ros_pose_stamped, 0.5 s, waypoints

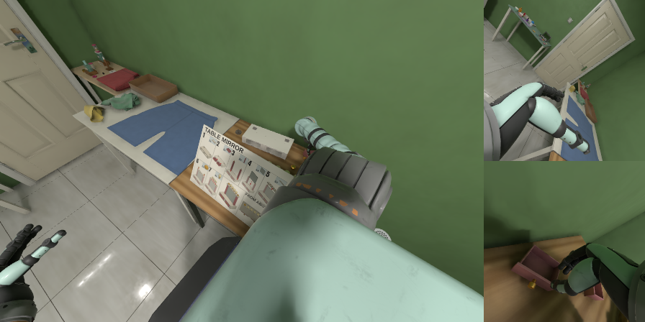R 103 -740 81, 0 1 -100, -86 -50 0, 22, tips 13 22 105, 18 56 105, 4 57 105. L 407 108 363, 48 -88 1, -84 -46 29, 81, tips 13 10 103, 18 -89 104, 3 -89 105. Base. Head -51 50. Camera 63 -62 711, 36 -50 -79, -78 -63 4
right_pose: {position: {x: 0.1027, y: -0.7401, z: 0.0814}, orientation: {x: -0.867, y: 0.498, z: 0.002, w: 0.002}}
right_gripper: {position: 0.0216}
right_thumb: {thumb_x: 0.0130, thumb_y: 0.0222, thumb_z: 0.1047}
right_index: {index_x: 0.0178, index_y: 0.0561, index_z: 0.1050}
right_middle: {middle_x: 0.0036, middle_y: 0.0566, middle_z: 0.1052}
left_pose: {position: {x: 0.4065, y: 0.1084, z: 0.3631}, orientation: {x: 0.651, y: -0.264, z: 0.552, w: 0.448}}
left_gripper: {position: 0.0806}
left_thumb: {thumb_x: 0.0127, thumb_y: 0.0103, thumb_z: 0.1033}
left_index: {index_x: 0.0178, index_y: -0.0890, index_z: 0.1043}
left_middle: {middle_x: 0.0034, middle_y: -0.0895, middle_z: 0.1053}
base: {forward: 0.0000, left: 0.0000, turn_left: 0.000}
head: {pan: -0.893, tilt: 0.877}

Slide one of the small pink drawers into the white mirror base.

right_pose: {position: {x: 0.1052, y: -0.7398, z: 0.0815}, orientation: {x: -0.881, y: 0.473, z: 0.002, w: 0.003}}
right_gripper: {position: 0.0218}
right_thumb: {thumb_x: 0.0131, thumb_y: 0.0217, thumb_z: 0.1047}
right_index: {index_x: 0.0177, index_y: 0.0563, index_z: 0.1051}
right_middle: {middle_x: 0.0035, middle_y: 0.0564, middle_z: 0.1053}
left_pose: {position: {x: 0.4067, y: 0.1081, z: 0.3630}, orientation: {x: 0.651, y: -0.264, z: 0.552, w: 0.449}}
base: {forward: 0.0000, left: -0.0001, turn_left: 0.001}
